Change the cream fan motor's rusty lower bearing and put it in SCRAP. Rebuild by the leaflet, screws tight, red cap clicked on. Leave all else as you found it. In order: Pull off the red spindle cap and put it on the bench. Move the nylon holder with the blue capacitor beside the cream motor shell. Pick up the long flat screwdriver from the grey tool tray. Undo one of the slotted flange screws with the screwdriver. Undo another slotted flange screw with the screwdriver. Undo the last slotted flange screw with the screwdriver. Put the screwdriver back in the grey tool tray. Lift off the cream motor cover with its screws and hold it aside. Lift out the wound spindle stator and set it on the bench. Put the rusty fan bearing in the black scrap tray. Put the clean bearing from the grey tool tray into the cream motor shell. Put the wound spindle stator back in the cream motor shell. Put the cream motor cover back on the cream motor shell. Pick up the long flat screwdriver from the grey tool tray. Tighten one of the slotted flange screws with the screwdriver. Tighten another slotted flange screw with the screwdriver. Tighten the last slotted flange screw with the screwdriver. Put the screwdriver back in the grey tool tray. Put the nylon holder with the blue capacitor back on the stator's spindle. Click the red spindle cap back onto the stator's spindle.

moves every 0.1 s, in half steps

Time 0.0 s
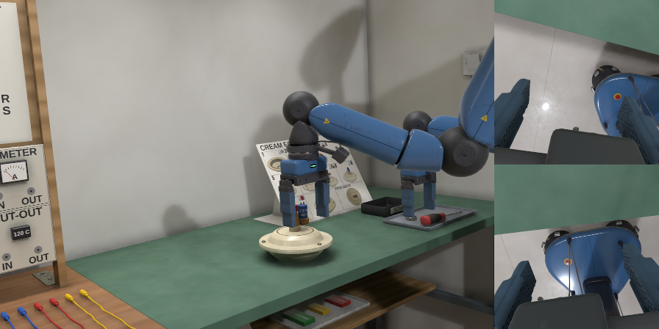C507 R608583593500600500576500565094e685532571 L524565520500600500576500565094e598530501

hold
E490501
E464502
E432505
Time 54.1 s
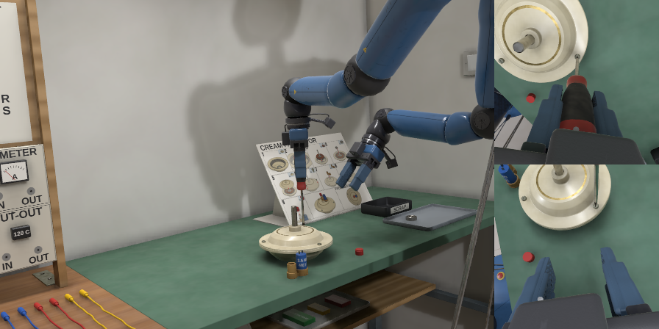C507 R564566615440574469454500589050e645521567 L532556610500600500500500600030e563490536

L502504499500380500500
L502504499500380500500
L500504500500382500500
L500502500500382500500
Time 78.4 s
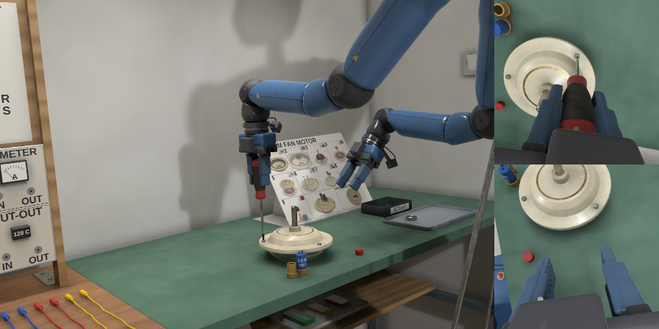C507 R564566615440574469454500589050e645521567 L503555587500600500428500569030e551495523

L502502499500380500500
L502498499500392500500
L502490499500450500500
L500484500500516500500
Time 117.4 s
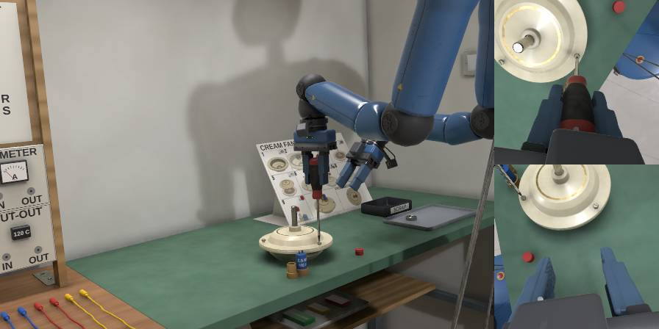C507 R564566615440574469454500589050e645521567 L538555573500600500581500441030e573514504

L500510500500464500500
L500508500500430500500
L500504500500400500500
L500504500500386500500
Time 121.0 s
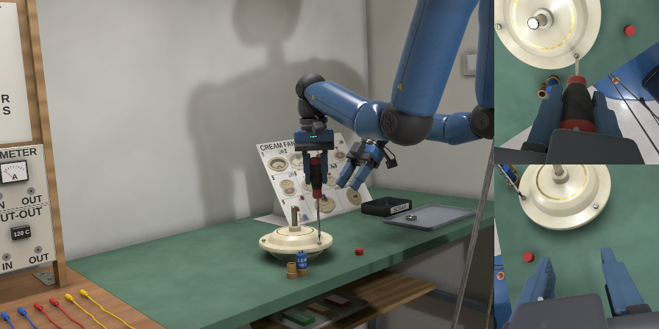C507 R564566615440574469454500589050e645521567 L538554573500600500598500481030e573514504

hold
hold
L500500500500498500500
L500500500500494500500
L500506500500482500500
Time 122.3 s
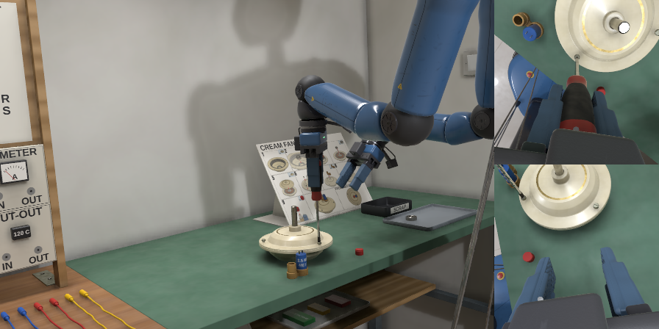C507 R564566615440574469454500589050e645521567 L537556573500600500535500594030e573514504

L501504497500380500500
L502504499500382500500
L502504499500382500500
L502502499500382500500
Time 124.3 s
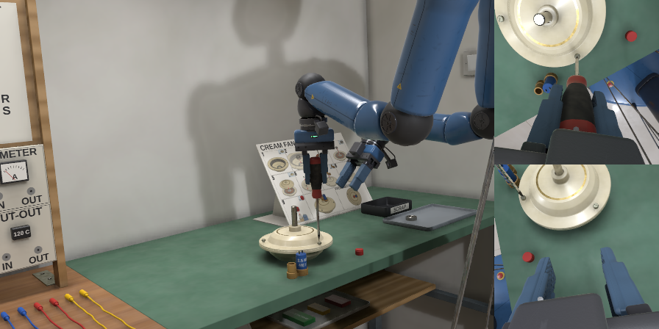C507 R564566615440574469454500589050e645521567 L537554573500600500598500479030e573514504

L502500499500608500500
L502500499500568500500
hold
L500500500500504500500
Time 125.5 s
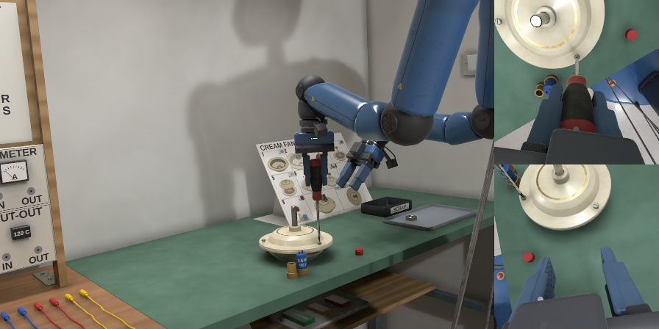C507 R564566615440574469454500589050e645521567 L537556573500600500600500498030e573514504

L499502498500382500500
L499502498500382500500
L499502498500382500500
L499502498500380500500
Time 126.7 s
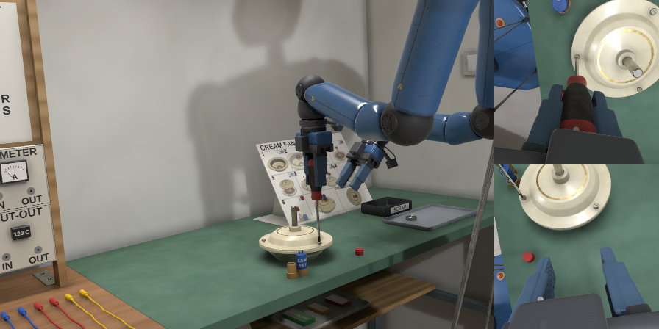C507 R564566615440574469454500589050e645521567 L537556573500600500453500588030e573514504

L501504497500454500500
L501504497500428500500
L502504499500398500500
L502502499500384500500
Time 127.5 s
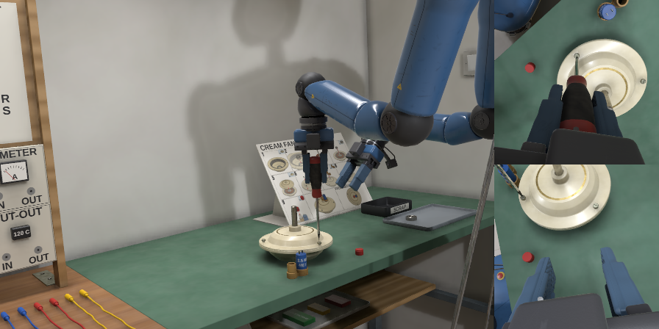C507 R564566615440574469454500589050e645521567 L537554573500600500403500526030e573514504

L500496500500602500500
L500498500500614500500
L500498500500610500500
L498498501500584500500
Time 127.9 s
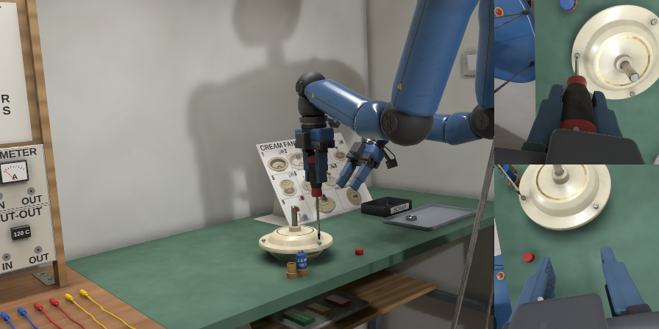C507 R564566615440574469454500589050e645521567 L537553573500600500452500588030e573514504

L498500501500554500500
L500500500500542500500
L502500499500540500500
L502500499500538500500
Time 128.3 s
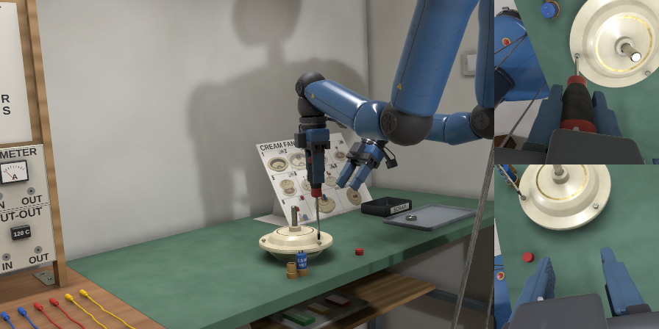C507 R564566615440574469454500589050e645521567 L537554573500600500480500598030e573514504

L500498500500538500500
L500498500500538500500
L500500500500538500500
L500500500500538500500
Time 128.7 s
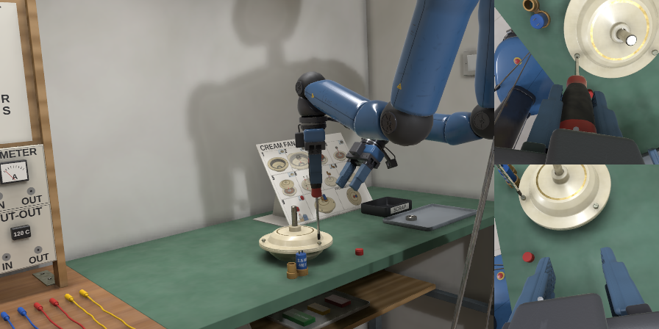C507 R564566615440574469454500589050e645521567 L537554573500600500513500599030e573514504

L500500500500538500500
L500498500500538500500
L500498500500544500500
L500500500500572500500
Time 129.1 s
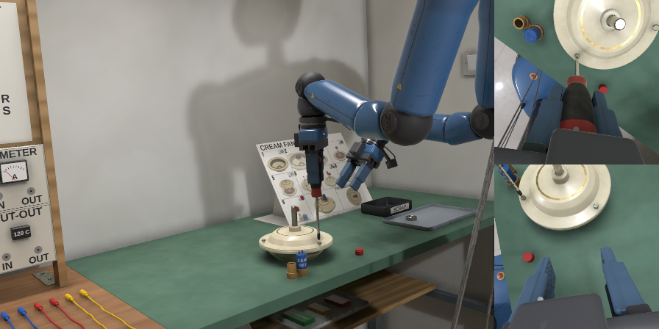C507 R564566615440574469454500589050e645521567 L537554573500600500546500589030e573514504

L500502500500594500500
L500500500500580500500
L500500500500554500500
L501500502500542500500
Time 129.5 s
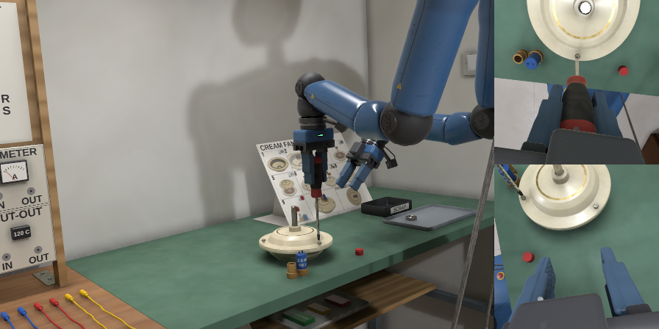C507 R564566615440574469454500589050e645521567 L537554573500600500585500552030e573514504

L503500501500538500500
L502500499500538500500
L500500500500544500500
L500500500500572500500
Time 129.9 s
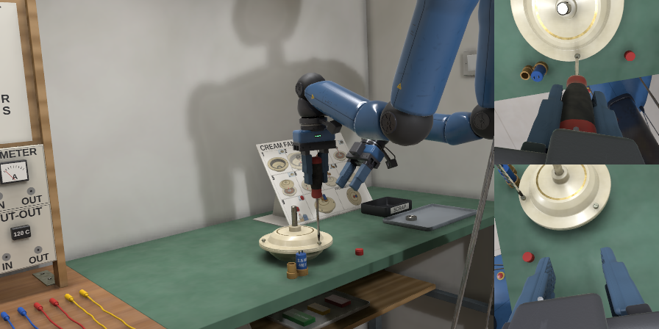C507 R564566615440574469454500589050e645521567 L537554573500600500596500527030e573514504

L500500500500592500500
L502500499500564500500
hold
hold
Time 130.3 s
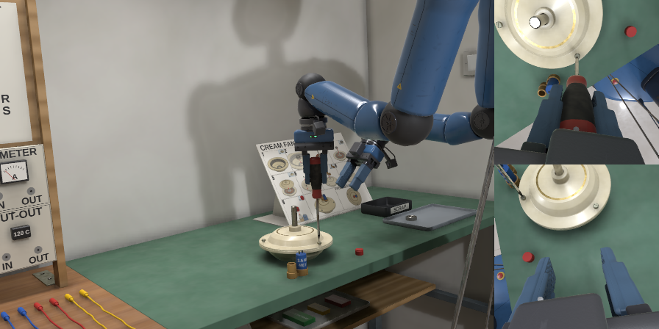C507 R564566615440574469454500589050e645521567 L537554573500600500598500483030e573514504

L500498500500500500500
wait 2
L500500500
L501502502500498500500
L503506501500486500500
L502508499500466500500
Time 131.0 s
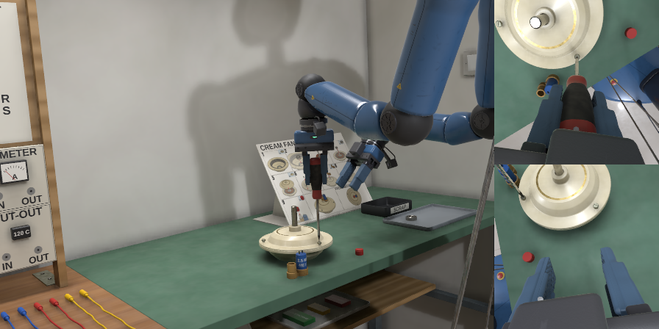C507 R564566615440574469454500589050e645521567 L538555573500600500599500487030e573514504

L499506498500434500500
L499504498500404500500
L499504498500390500500
L499504498500388500500
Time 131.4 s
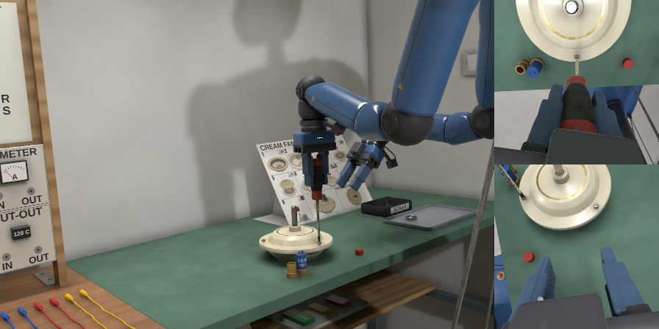C507 R564566615440574469454500589050e645521567 L537555573500600500587500549030e573514504

L499504498500388500500
L499504498500388500500
L499504498500388500500
L499504498500388500500
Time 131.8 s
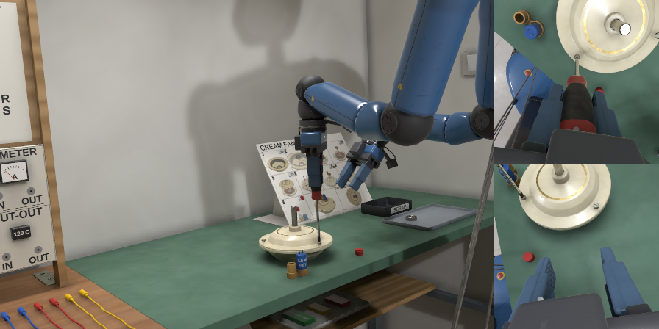C507 R564566615440574469454500589050e645521567 L537555573500600500521500598030e573514504

L501504497500388500500
L501504497500388500500
L502504499500388500500
L502502499500388500500
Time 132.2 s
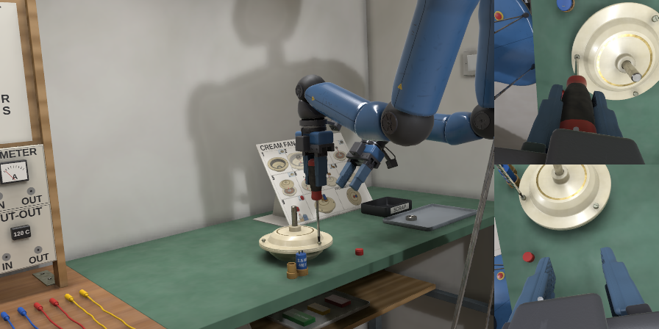C507 R564566615440574469454500589050e645521567 L537555573500600500441500581030e573514504

L502500499500388500500
L501498497500396500500
L499490498500448500500
L500484500500500500500
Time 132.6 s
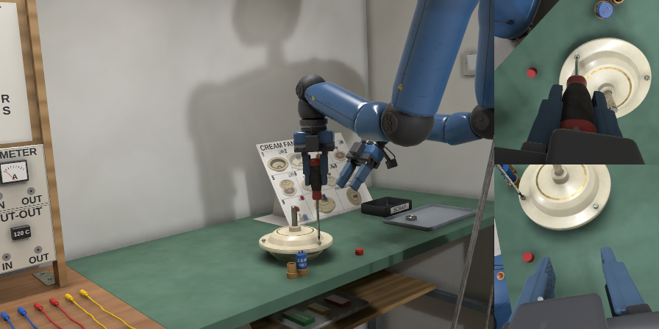C507 R564566615440574469454500589050e645521567 L537555573500600500404500527030e573514504

L500488500500512500500
L500496500500506500500
hold
hold
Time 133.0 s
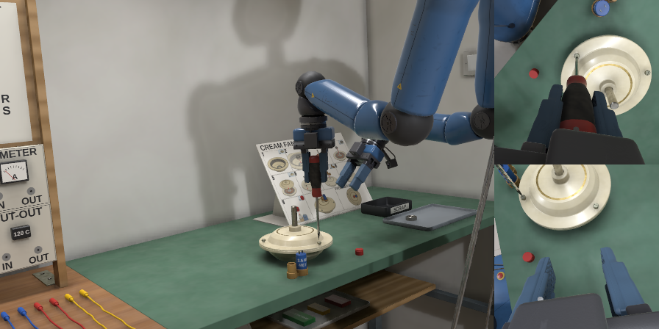C507 R564566615440574469454500589050e645521567 L537553573500600500405500533030e573514504

L504488509500518500500
L509476521500540500500
L512474537500568500500
L514480548500592500500
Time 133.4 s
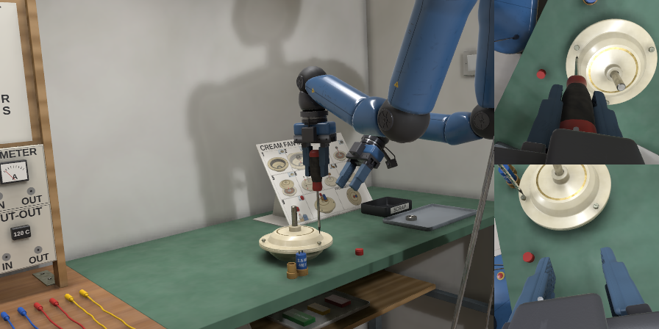C507 R564566615440574469454500589050e645521567 L539550577500600500419500559030e572512508

L518482553500602500500
L519484555502604499500
L517488556502606499500
R499498498499500503500 L517494556500606500500
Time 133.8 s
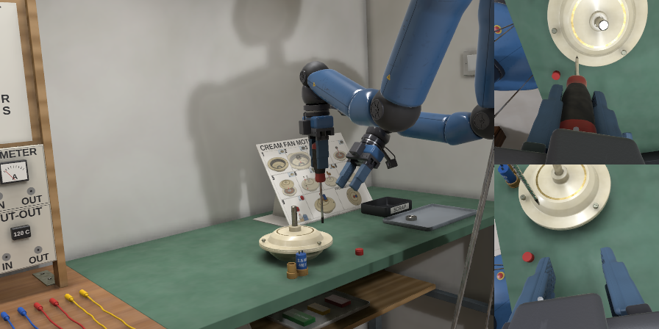C507 R564566615440574469454500589050e645521567 L543547589500600500485500599030e571507517

R496492498493500512500 L519500555500606500500
R493486497488500525500 L519506555502606499500
R489478498478500540500 L518510553502604499500
R487472494473500551500 L516510550501598502500
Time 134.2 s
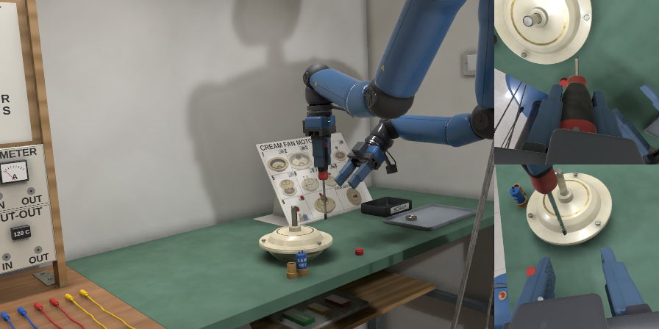C507 R563564614431563464454500589050e645521567 L546548600500600500553500585030e571501527

R486466497471500557500 L512508540501578502500
R486464497471500557500 L510504530500554500500
R480468491475502550500 L504502514502530499500
R471476485480502539500
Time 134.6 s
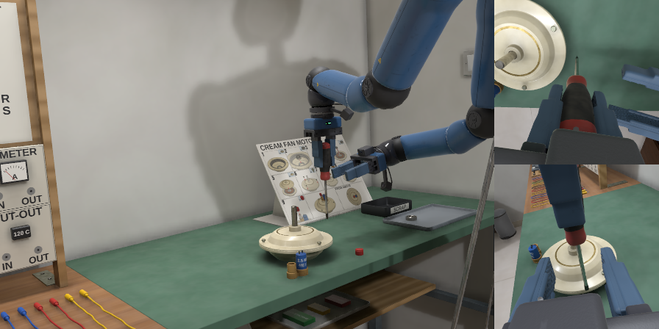C507 R559556613412517455454500589050e644521571 L549550608500600500589500546030e571497532

R460486478488500522500 L499498498500500500500
R452494474
R455498475
R464500481500500500460
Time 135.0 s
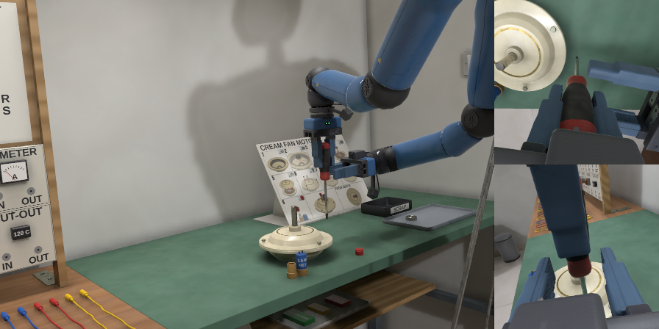C507 R550554609411506454454500589050e641520573 L548549608500600500589500545030e571497532

R479500490500500500460
R495500496500500500460
hold
R502498499500500500460
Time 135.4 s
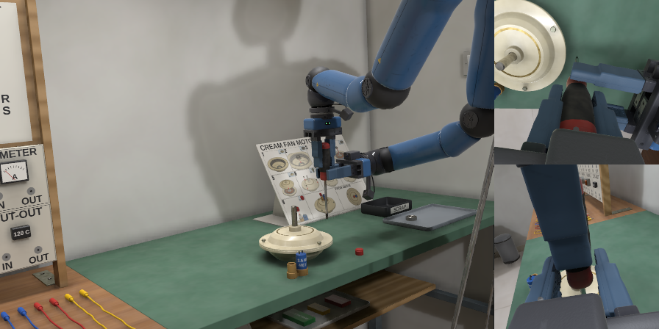C507 R547554607411505454454500589030e641520573 L548549608500600500589500546030e571497532

R499498498500500500470
hold
hold
R502500499
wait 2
L500500500500500500520
hold
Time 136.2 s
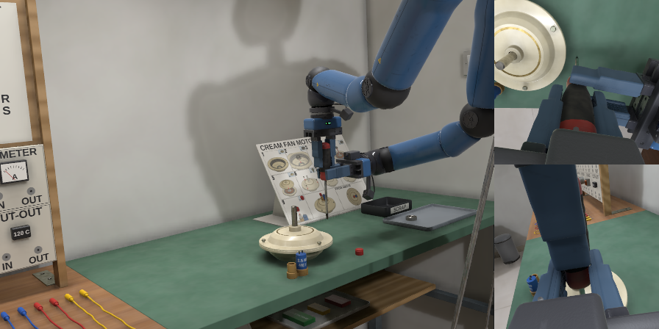C507 R547555607411506455455500589027e641520573 L549549608500600500589500545030e571497532

hold
hold
hold
hold
hold
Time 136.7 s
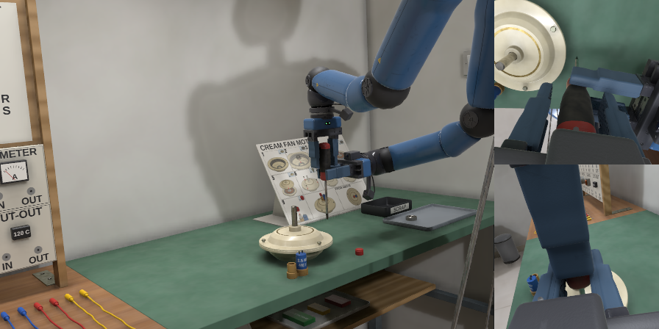C507 R547555607411506454454500589027e641520573 L548549608500600500589500545050e571497532

hold
L502496499
L502474499
L500450500
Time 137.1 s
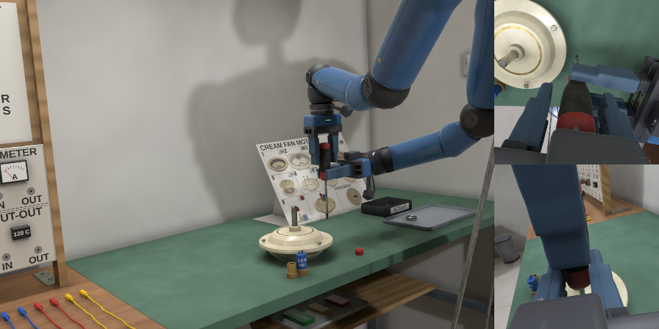C507 R547555607411506454454500589027e641520573 L549546608500600500589500545050e571497532

L500424500
L494410499501500502497
L472418501504496502500
R503500501502500499500 L443440501506492501500
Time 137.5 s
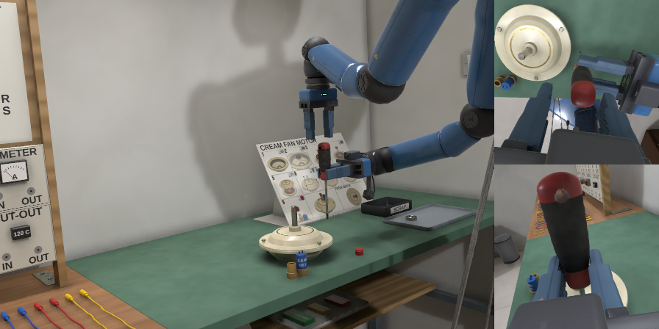C507 R547554607411506454454500589027e641520573 L544528608499600502588500547050e570494534

R524510511507500488500 L417476497504488499500
R549522523513498480500 L407514489500486500500
R578534535520496468500 L431556475497488499500
R599544543526494459500 L465586461497490499500
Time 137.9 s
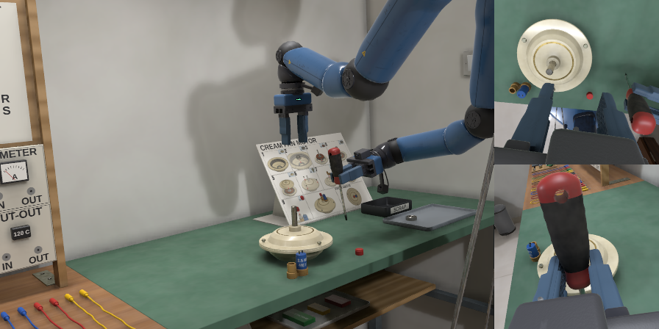C507 R560560613415528455453498588027e643521571 L528535605500600502583499555047e561492534

R611548550528496455500 L486602452500492500500
R615548552528496455500 L492602451500492500500
R616546551527494454500 L491600453498494501500
R615546552529494453500 L492594458498494501500
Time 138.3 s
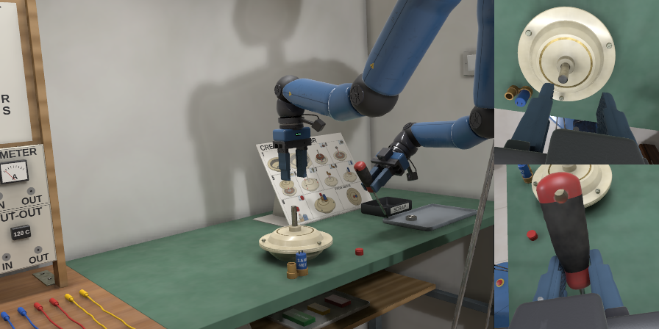C507 R585571624432563462449496586027e646521570 L526557594500600501580500560047e562500524

R615548556529494453500 L493574467
R618546557529494453500 L494550476500496500500
R620544556529496453500 L497526488
R620542556530496454500
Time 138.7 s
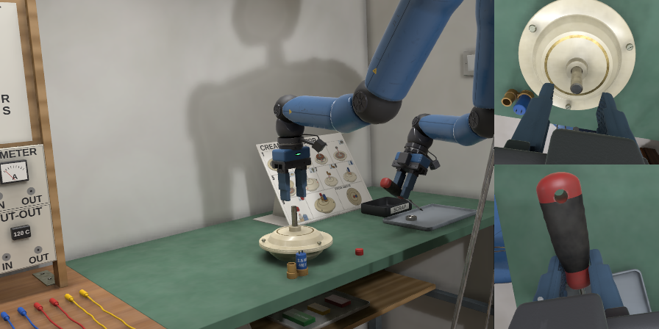C507 R610581636459588476445497583027e646521571 L524567590500600500579500562047e563504520

R620542556530494454500 L501498502500500500500
R620540556529494453500
R614542555527496454500 L500498500
R602546551526496459500
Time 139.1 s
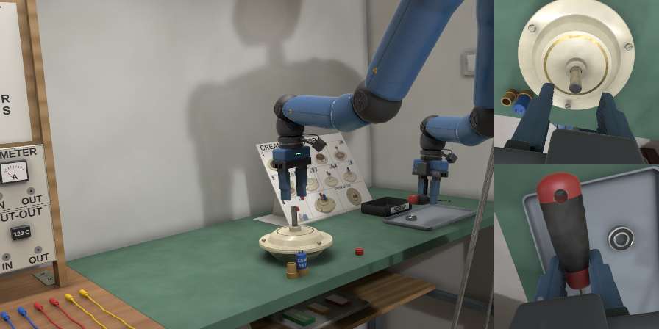C507 R636590648491599495441499581027e647521572 L525566590500600500579500562047e563503520

R566554531517496475500
R528562513507498488500
R508554505504500495500
R501536502
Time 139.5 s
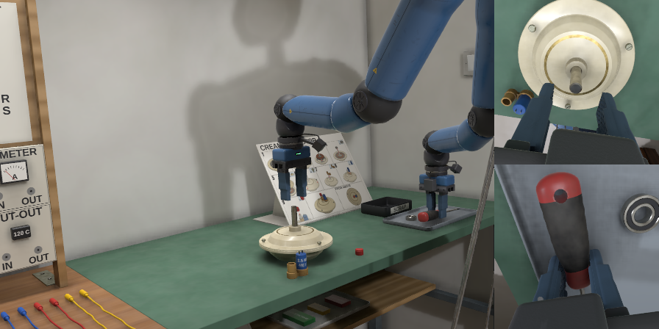C507 R642602651500600500440500580027e647520574 L525567590500600500579500562047e563504520

R500516500
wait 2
R499500498500500500514
hold
R500498500
